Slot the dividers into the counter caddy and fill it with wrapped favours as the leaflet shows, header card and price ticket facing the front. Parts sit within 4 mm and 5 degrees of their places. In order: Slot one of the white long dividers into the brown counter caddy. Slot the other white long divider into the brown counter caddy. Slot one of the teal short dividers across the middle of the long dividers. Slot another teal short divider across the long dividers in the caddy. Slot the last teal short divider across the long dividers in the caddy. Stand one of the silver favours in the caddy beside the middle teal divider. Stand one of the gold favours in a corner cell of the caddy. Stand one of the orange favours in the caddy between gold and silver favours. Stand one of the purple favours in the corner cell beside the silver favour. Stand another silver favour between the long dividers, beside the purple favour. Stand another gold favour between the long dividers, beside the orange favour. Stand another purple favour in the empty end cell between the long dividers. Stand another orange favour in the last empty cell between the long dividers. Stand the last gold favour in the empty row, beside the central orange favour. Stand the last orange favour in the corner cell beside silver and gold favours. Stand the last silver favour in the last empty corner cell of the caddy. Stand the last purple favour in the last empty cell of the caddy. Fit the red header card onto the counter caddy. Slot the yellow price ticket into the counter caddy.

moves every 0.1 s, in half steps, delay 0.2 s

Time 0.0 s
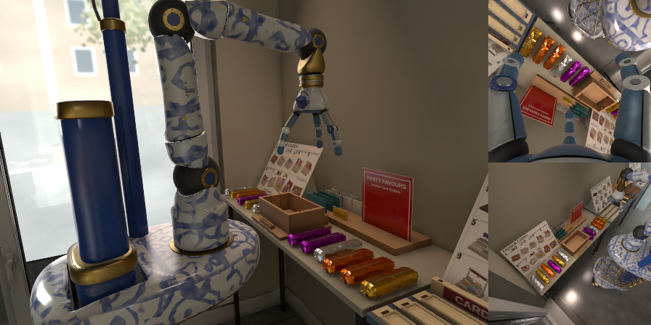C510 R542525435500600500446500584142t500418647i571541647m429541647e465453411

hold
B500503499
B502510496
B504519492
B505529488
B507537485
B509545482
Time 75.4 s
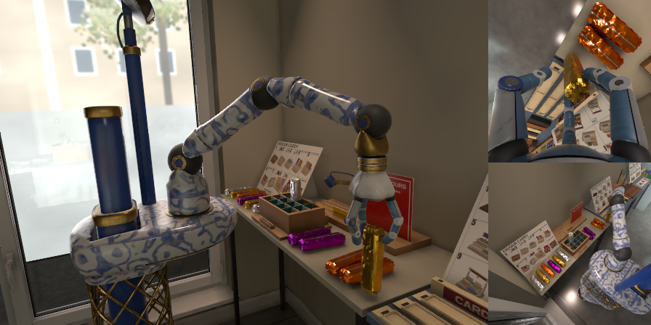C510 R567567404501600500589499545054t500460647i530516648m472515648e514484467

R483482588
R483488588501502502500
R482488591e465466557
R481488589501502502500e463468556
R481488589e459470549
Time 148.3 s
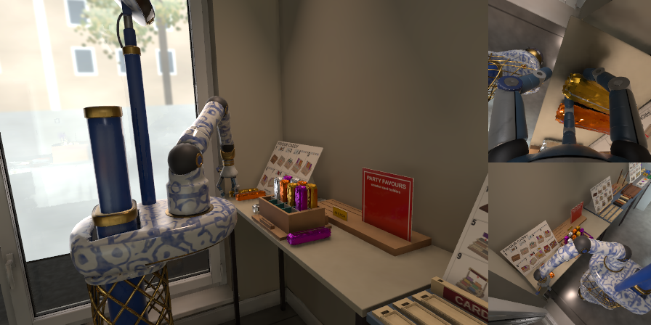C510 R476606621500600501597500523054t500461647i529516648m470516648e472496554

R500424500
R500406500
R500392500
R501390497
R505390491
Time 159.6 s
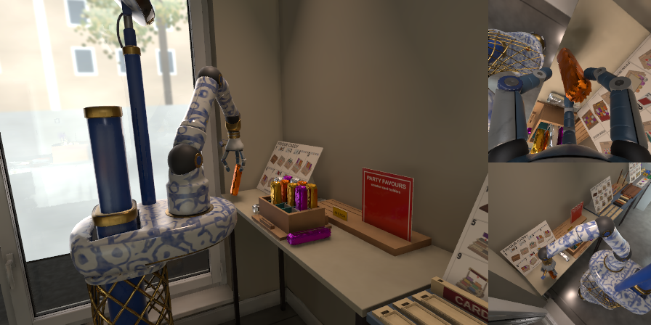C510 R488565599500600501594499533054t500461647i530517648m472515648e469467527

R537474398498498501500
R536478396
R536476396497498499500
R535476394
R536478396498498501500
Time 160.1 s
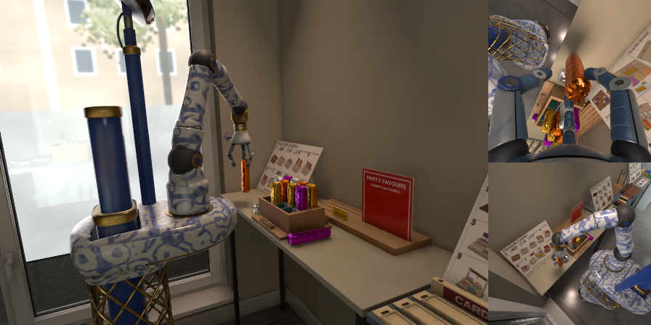C510 R497557573500600502594499535054t500461647i530517648m472515648e465457507

R538478395498498501500
R538478395
R534480399496498502500
R533482407
R530486419497498499500
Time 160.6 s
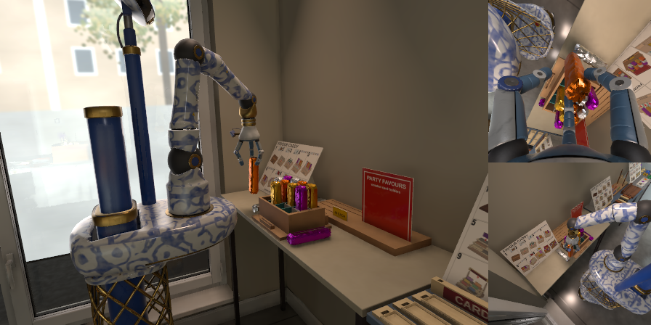C510 R506552546500600501593499537054t500461647i530517648m472515648e457453491

R524490435
R514494464
R505498487498500501500
hold
R500500500
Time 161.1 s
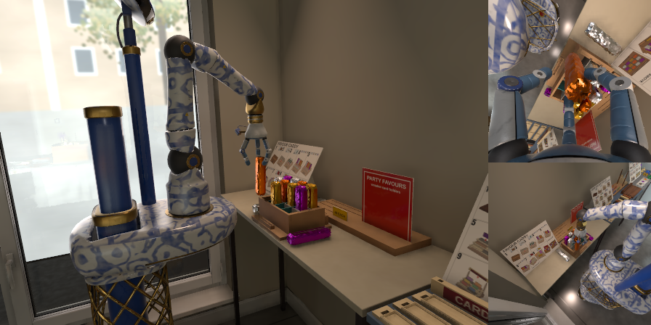C510 R511549533500600501593500538054t500461647i530517648m472515648e453453486

hold
hold
hold
R511502504
R524504508
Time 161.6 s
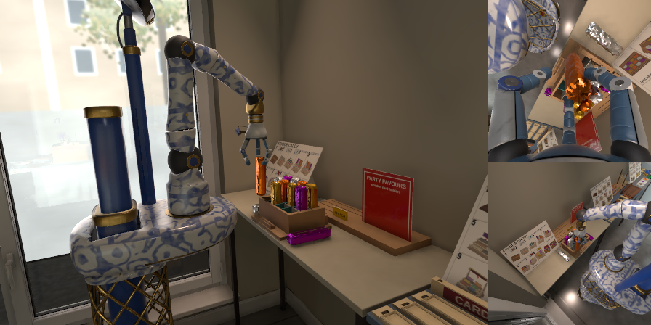C510 R511549533500600500593500538054t500461647i530517648m472515648e453453486

R529504510
R529504510
R527506509
R524510508
R516520506
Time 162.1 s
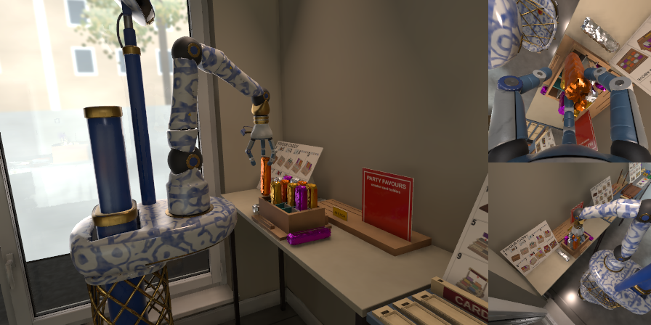C510 R518551535500600500593500538054t500461647i530517648m472515648e459453490

R508530503
R499538498502500495500
R494544496505500491500
R487548495506500488500
R488546497506500488500
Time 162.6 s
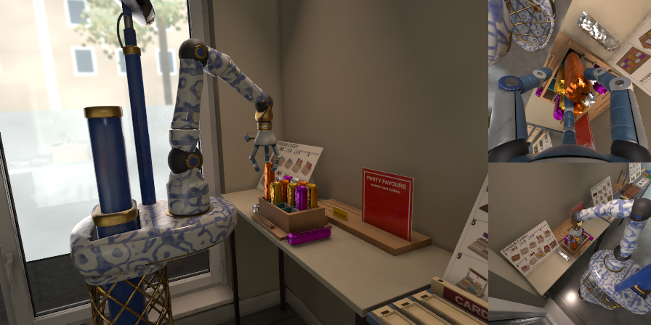C510 R519559536503600501593497538054t500461647i530517648m472515648e462454493

R492528497503500492500
hold
hold
hold
R498500501i496499499m504500499
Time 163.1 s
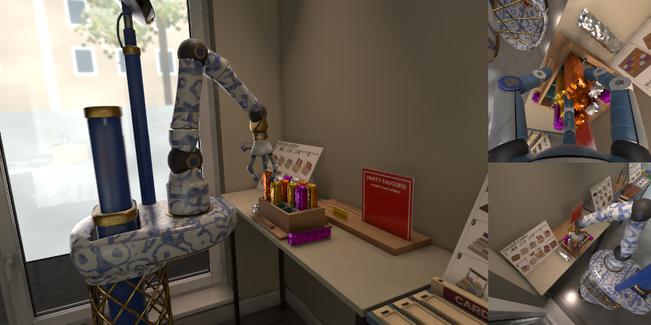C510 R518566535508600503592491538054t500461647i530517648m472515648e462454493

R497500499i499500500m501500500
R497500499t500499500i501500500m499500500
R497496499t500498500i501501500m499501500
R497478499t500497500i502501500m498501500
R499458503t500497500i502502500m498502500
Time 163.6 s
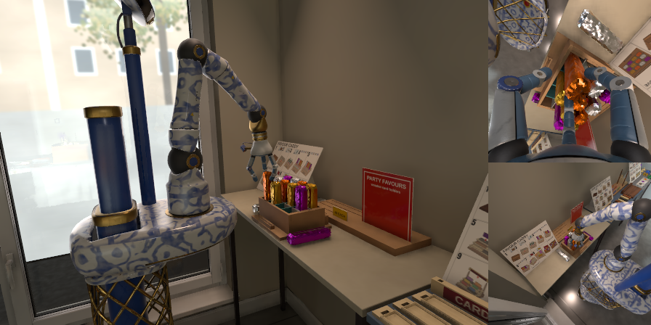C510 R517565535508600503592491537056t500460647i531517648m471515648e461454492

R505456515i504503499m496503499
R514468533t500499500m495504499
R526496559497500504500t500502500i501501499
R537522577498502505500t500503500m498502499
R542538586498502505500t500503500i499500499
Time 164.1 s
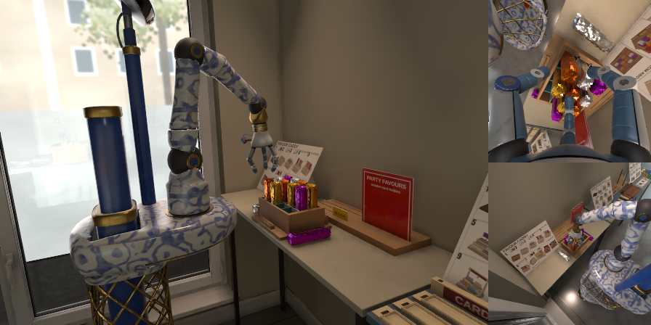C510 R520558542507600503592492538065t500458647i535520647m466519647e462454494

R540544587500502504500
R536552580499502503500
R533566573501502502500
R529576564501502502500m501500500
R527584556501502502500
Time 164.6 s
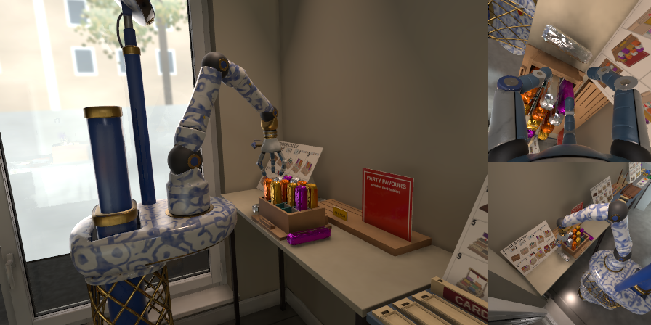C510 R530571563503600501593497536063t500461647i534520646m466519646e480464513

R525586552
R523584549501500502500
R518572538
R511558523502502499500
R505532511
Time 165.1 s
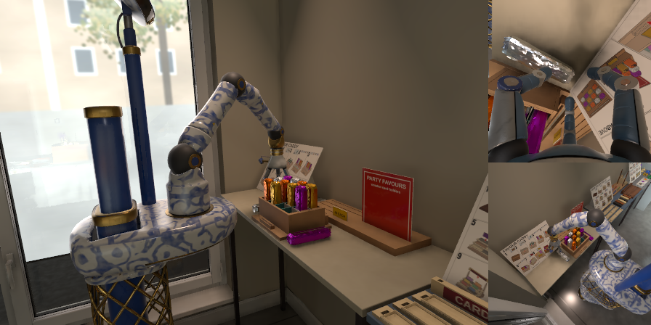C510 R536592576500600500594500535062t500461647i534520646m466519646e493479528

hold
hold
hold
hold
R503520501
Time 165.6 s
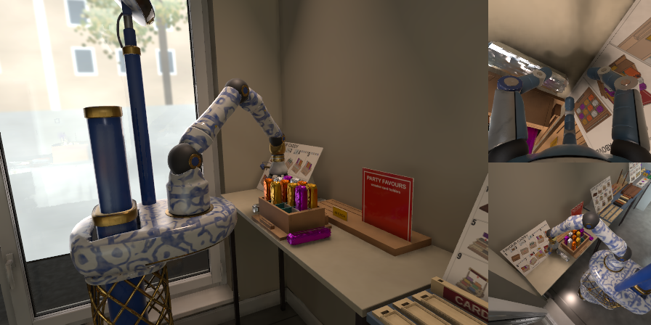C510 R536596578501600500594499534062t500461647i534520646m466519646e494482530

R504538500
R502544499502498499500
R494538496
R479522493
R468508489
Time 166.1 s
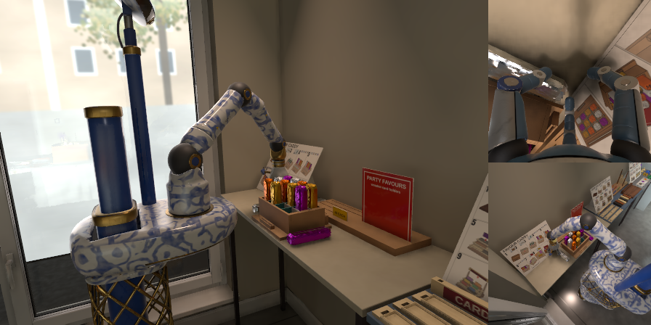C510 R536604578501600501594499535062t500461647i534520646m466519646e496486532

R460500486
R460500486
R463498487
R467496487
R479482493
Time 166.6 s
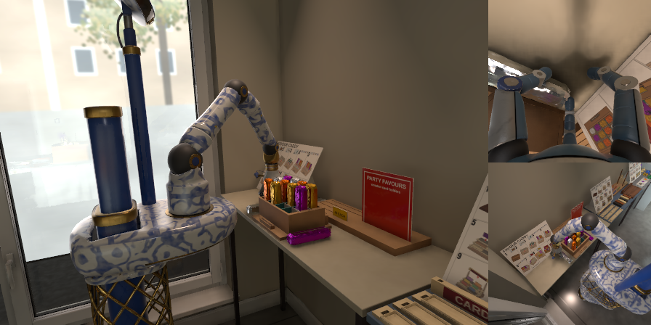C510 R527605574501600501594498535062t500461647i534520646m466520646e492482531

R491468495
R489458492
R479460484
R457474472
R441490460
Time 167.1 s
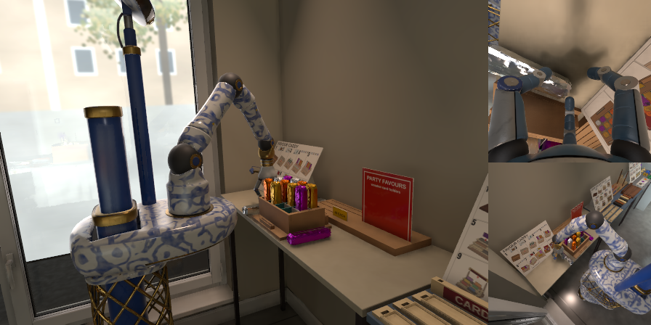C510 R522597572501600501594498535062t500461647i534520646m466520646e487475527

R432498455
R431500453
R431500453
R431500453
R438500459
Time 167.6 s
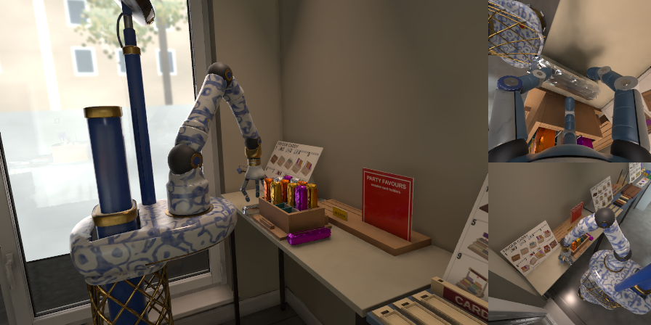C510 R505596561502600502594498535062t500461647i534520646m466520646e478467521

R448500465
R468500480
hold
hold
hold
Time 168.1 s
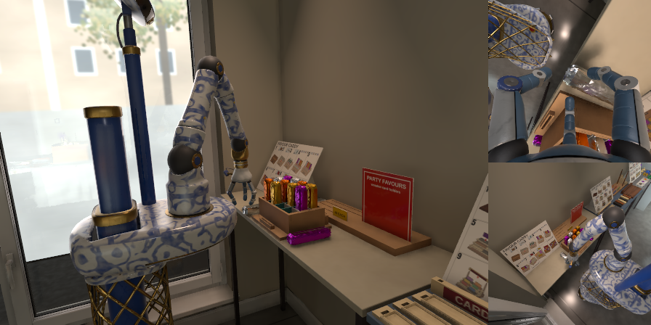C510 R494596554501600501594498535062t500461647i534520646m466520646e472463517

hold
R502516499498500501500
R504530498
R502534499498500501500
R500530500
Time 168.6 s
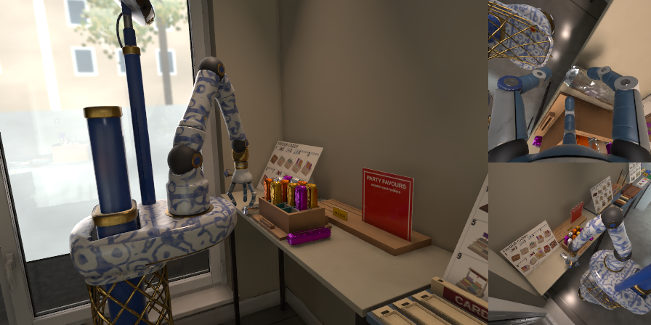C510 R495599554501600500594499535062t500461647i534520646m466520646e474465520

R500528500
R500524500
R500514500
hold
hold
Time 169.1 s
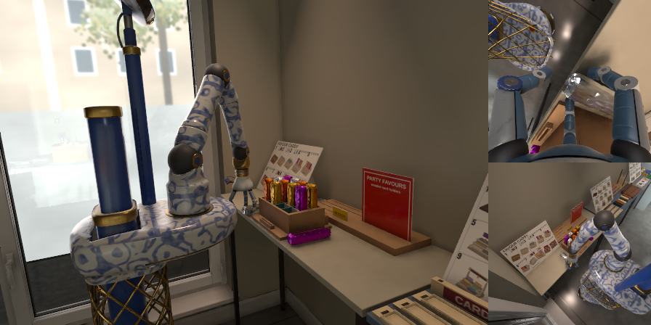C510 R495606554500600500594500535062t500461647i534520646m466520646e477469525

Ri496498501m503498501
Ri497498501
Ri497498501
Ri496498500m504498500
Ri496498500m504498500
Ri495497500m504497500
Rm504498500
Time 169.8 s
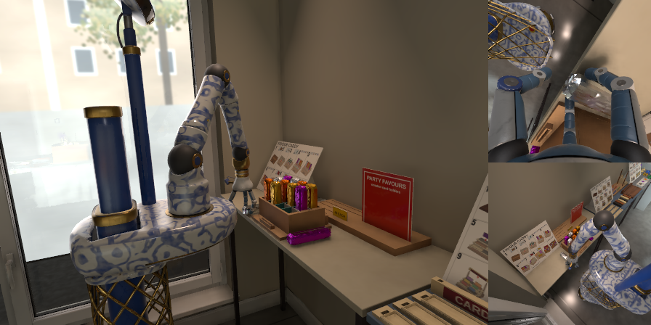C510 R495606554501600500594500535056t500461647i530517648m470517648e477469525

Ri495498499m505498500
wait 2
R500482500
R500458500
R500430500
R500410500
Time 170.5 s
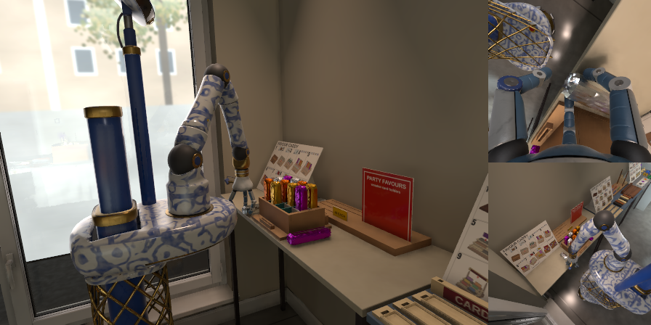C510 R495604554501600500594500535055t500461647i529516648m471516648e475466522

R500400500
R502396499
R502394499
R502394495
R508398480
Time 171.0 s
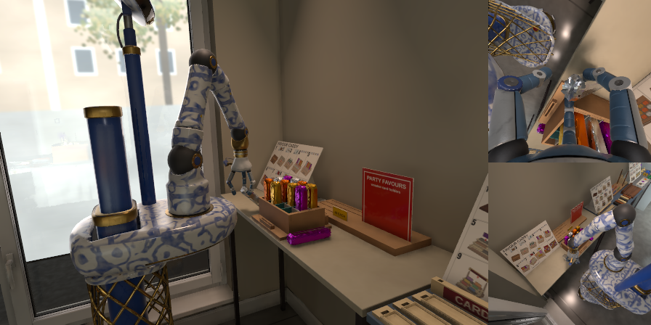C510 R495579553501600501594499535054t500461647i529515648m471516648e464456504

R518406463
R527422445
R531444432498498501500
R533466422
R536482418
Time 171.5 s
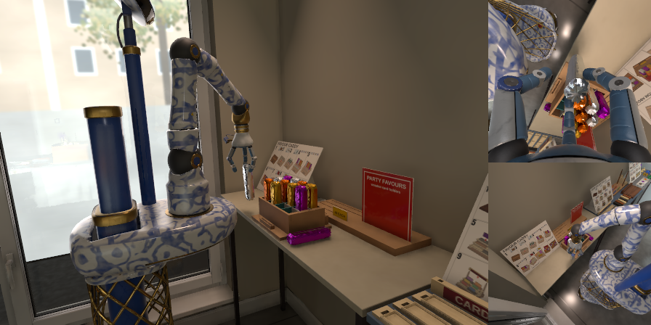C510 R499555545501600501594499535054t500461647i529515648m471516648e453453487

R536490418
R536494418
R535496416
R536496418498498501500
R536494418
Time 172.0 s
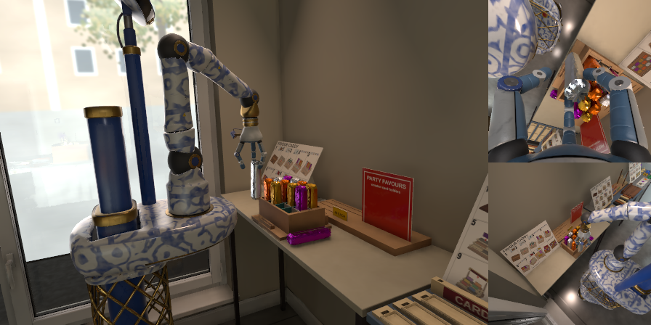C510 R508551523500600501593499536054t500461647i529515648m471516648e448453479

R536494418
R535494416
R534496419
R532496429
R526496443
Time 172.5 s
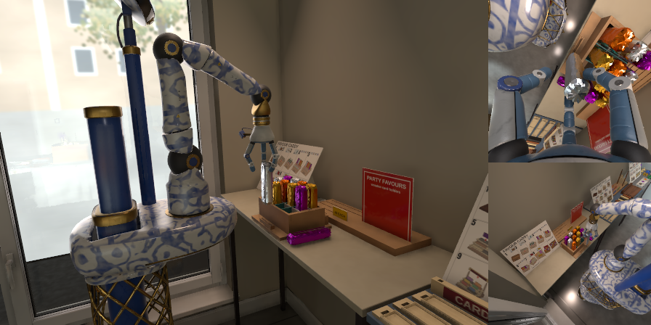C510 R517550502500600501593500537054t500461647i529515648m471516648e447453477

R515498466
hold
hold
hold
hold
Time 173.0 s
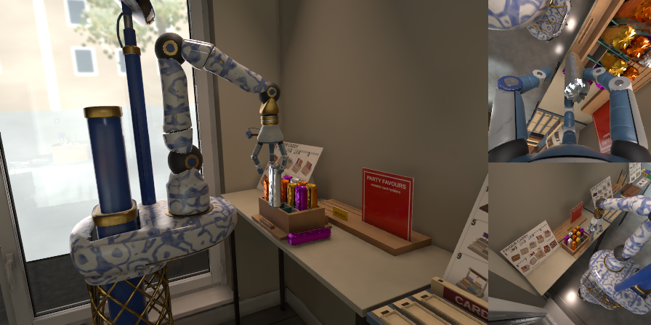C510 R521549492500600500593500537054t500461647i529515648m471516648e448453477

R513500505
R525500510
R530502512499498498500
R529502510
R529500510
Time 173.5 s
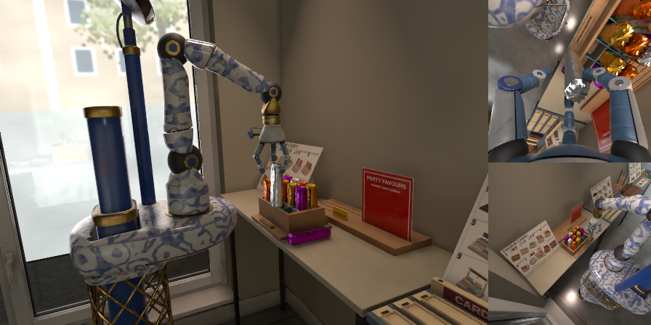C510 R524550494500600500593500537054t500461647i529515648m471516648e452453480

R530500512
R530502512
R528502511
R524508508497500499500
R521516507
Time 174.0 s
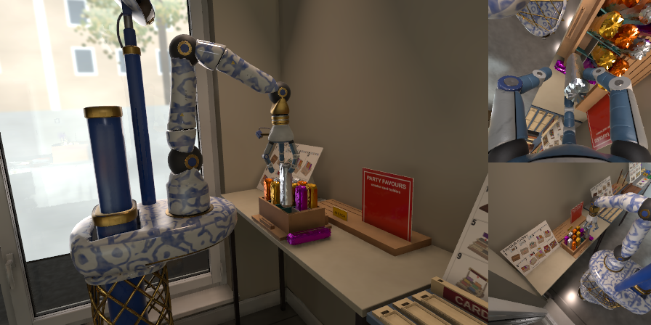C510 R532550497501600499593500538054t500461647i529515648m471516648e460453485

R513526505
R504534500502500499500
R495546498504500494500
R489556496504500489500
R488558497505500487500
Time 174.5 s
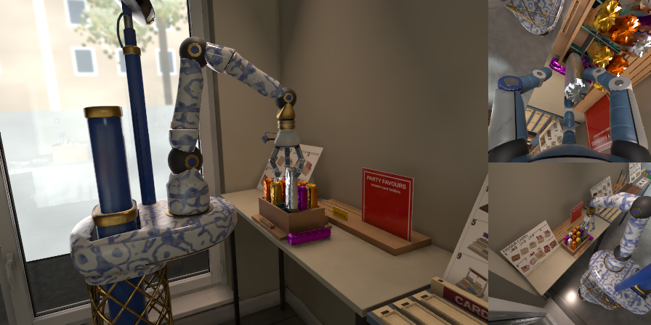C510 R536557498501600499593499538054t500461647i529515648m471516648e465454488

R489556496504500489500
R492548497504500494500
R497538499
R500522500
hold
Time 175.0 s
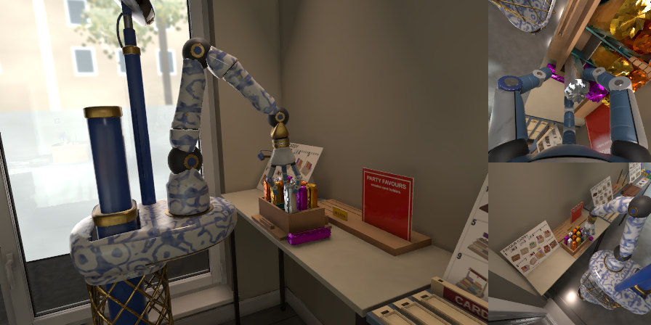C510 R534571497509600502592491537054t500461647i529515648m471516648e468455490

hold
hold
hold
Ri497500499m503500499
R497498499i499500500m501500500
R495500498t500499500i501500500m499500500
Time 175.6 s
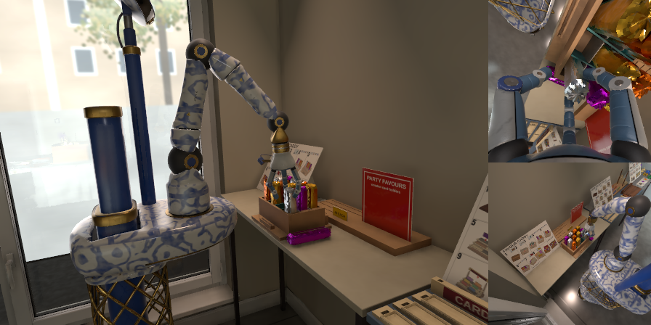C510 R534573497509600502592491537054t500461647i529515648m471516648e469455490

R495496498t500498500i501501500m499501500
R497476499t500497500i502501500m498501500
R504456498t500497500i502502500m498502500
R525452488499498503500i503502500m497502500
R551462477499494503500t500499500i504503499m495504499
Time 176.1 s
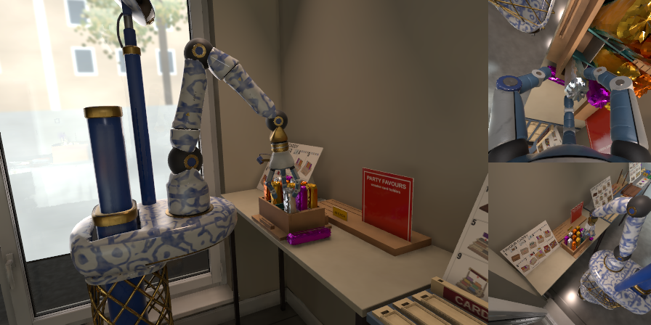C510 R533570497509600502592491537059t500458647i531516648m469516649e465454488

R578482469498492505500t500502500i503503499m497503498
R594500459498492505500t500504500i501502499m499502498
R597524458498490505500
R592546460498490505500m501500500
R575570466497492504500
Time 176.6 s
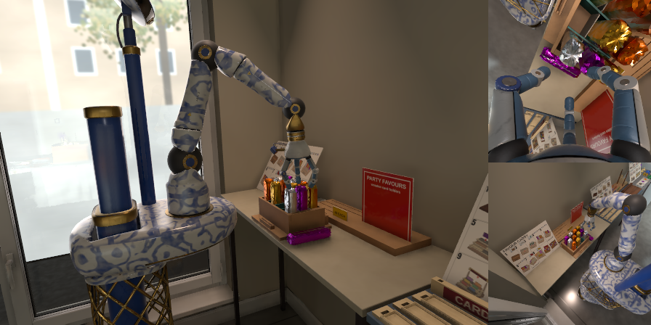C510 R550564489505600502590495543064t500460647i534520647m465520647e481459493

R560586473498494501500
R553594477498496501500e584560508
R548594479500496500500e578562505
R533584486500496500500
R516566492
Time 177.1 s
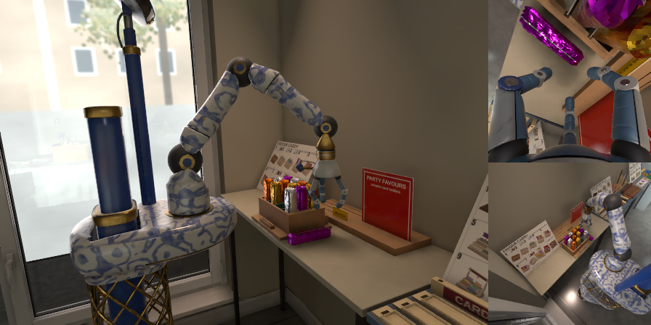C510 R568584482500600500587500548062t500461647i534520647m466520647e506475495

R504538498
R500514500
hold
hold
hold
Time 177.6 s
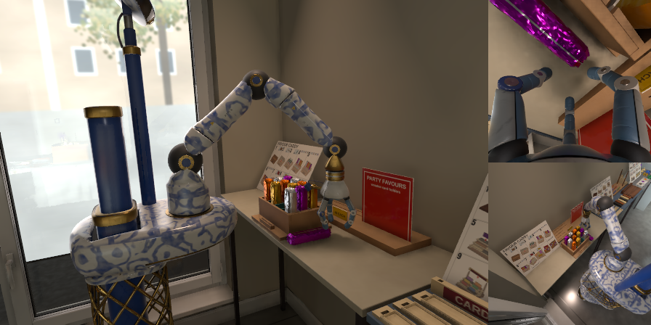C510 R571596480500600501587500550062t500461647i534520647m466520647e511480495

R503516501505500502500
R505532502512500503500
R504542500
R499538498504500500500
R487528495
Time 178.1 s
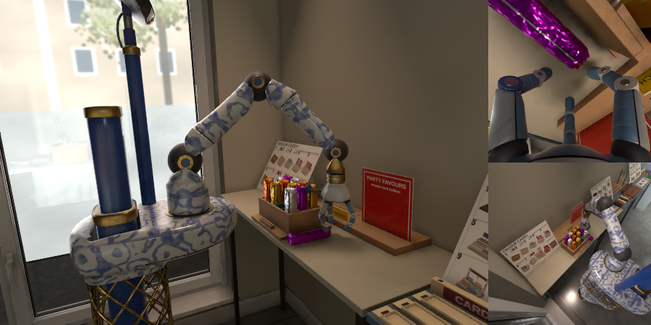C510 R572600480499600506587498549062t500461647i534520647m466520647e515483492

R476516492
R466506490
R463500489
R467496487
R475492490
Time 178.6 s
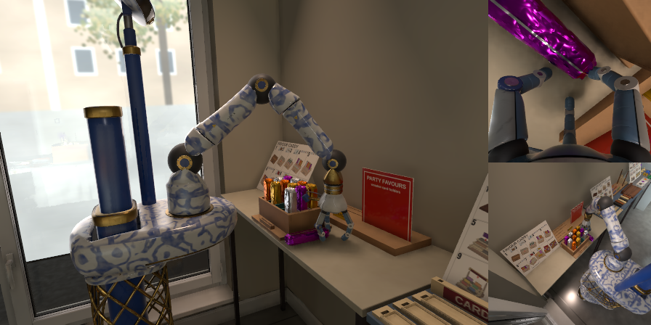C510 R567606479499600507587497549062t500461647i534520647m466520647e514482490

R488476494
R495462498
R480458496498502501500
R455468490498506501500
R432482484497508499500
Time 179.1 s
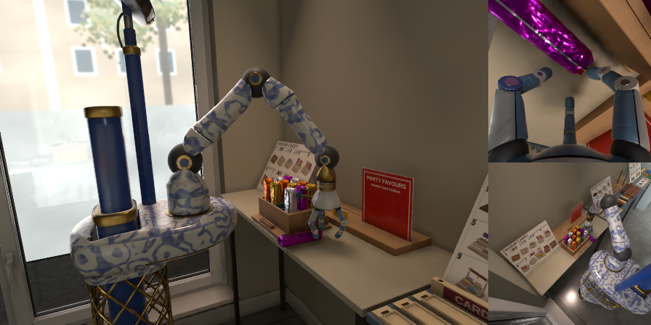C510 R562600477499600506587497549062t500461647i534520647m466520647e509476489

R419492479497508499500
R414498479496508502500
R414500479496510502500
R414500479496510500500
R416498483496510500500
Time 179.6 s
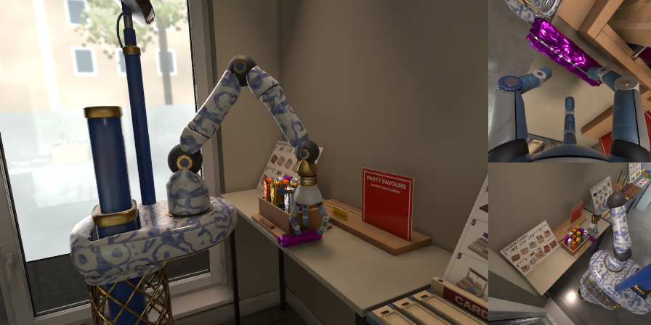C510 R543597472501600504590498543062t500461647i534520647m466520647e497467487

R430498503496512500500
R452498521496512502500
R474498519
hold
hold
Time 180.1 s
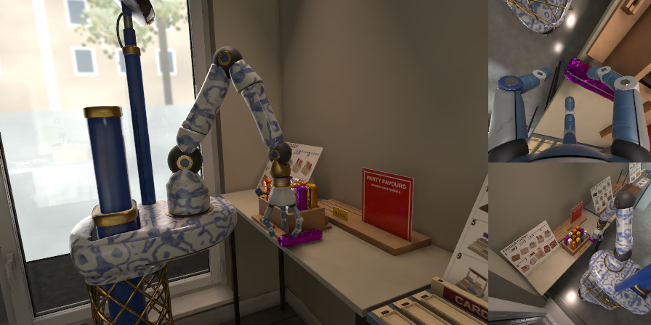C510 R526596472502600500594498534062t500461647i534520647m466520647e488462488

R500500500500500500500
hold
R500500500
hold
hold
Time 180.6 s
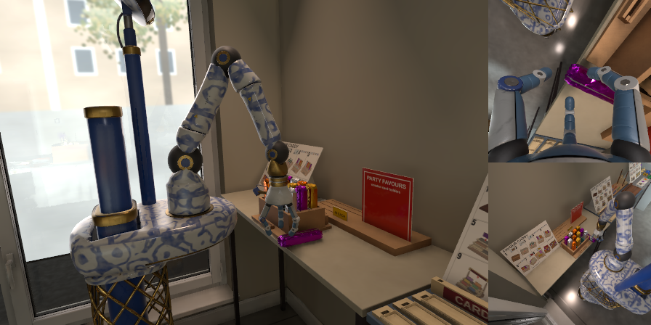C510 R525596473501600500594499534062t500461647i534520647m466520647e488462488

R502514499
R504530498
R504536498498498501500
R502532499
R500526500
R500522500
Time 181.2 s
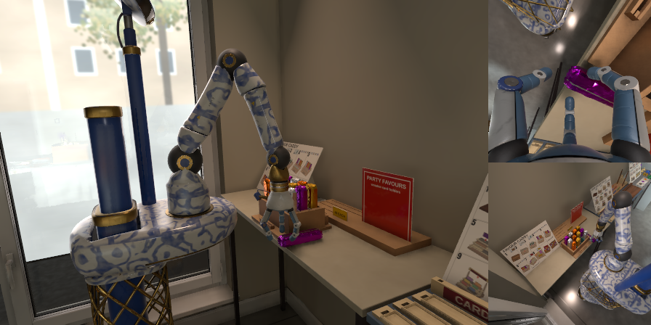C510 R526602472501600499594499535062t500461647i534520647m466520647e495466487

R500514500
hold
hold
hold
Ri497497501m503498501
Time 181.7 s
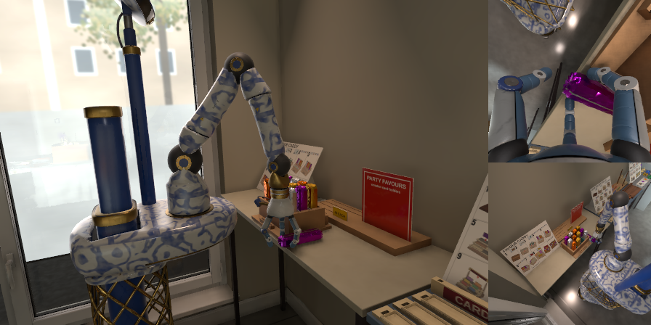C510 R526606472501600500594499535062t500461647i533520646m466520647e498467485

Ri498497501
Rm504498500
Rm505497500
Rm505497500
Ri499499501m505497500
Rm505497499
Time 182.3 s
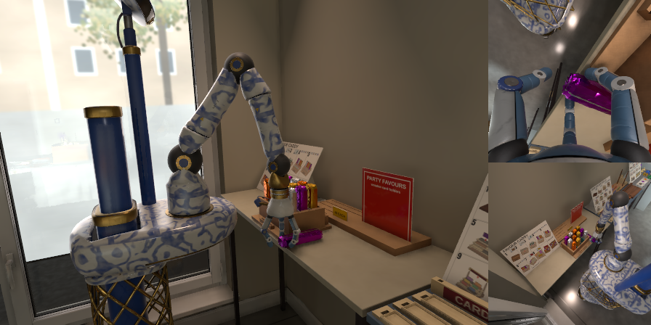C510 R526606472501600499594499535057t500461647i531517647m470517648e498468485

Ri498499500
Ri498499500
Rm503500500
hold
Ri498499500
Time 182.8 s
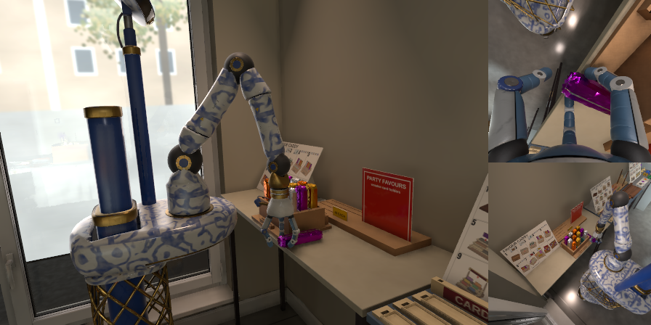C510 R526606472501600499594499535055t500461647i531517648m472515648e498467485

Ri493497499m506497499
Ri493498499m507497498
hold
Rm507499498
hold
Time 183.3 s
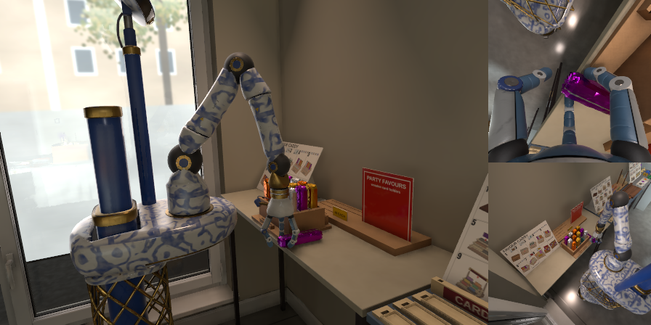C510 R526606472501600499594499535054t500461647i530516648m472514648e498467485

hold
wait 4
R500478500
R500452500
R498422501
R500402500
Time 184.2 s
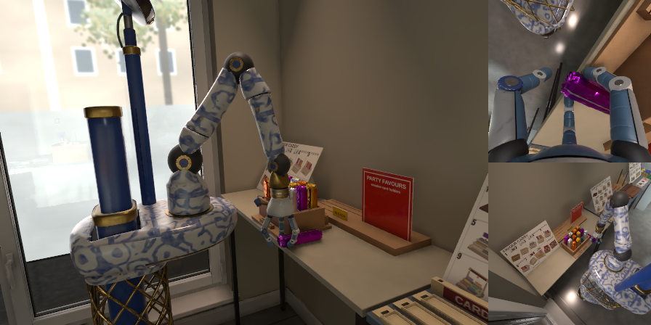C510 R526603472501600500594499535053t500461647i530516648m473514648e493465487

R500390500
R500386500
R501386502
R497388508
R493396528
